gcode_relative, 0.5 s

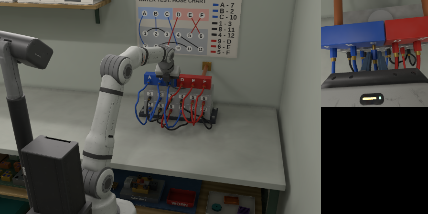R 720 -71 1069, 52 6 -85, 11 -99 -1, 15. Base. Camera -847 -581 1739, 85 30 -44, 33 -94 -1

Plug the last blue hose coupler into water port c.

G91 G1 X9.1 Y0.9 Z0.3 A0.0 B0.0 C0.0 S0.5
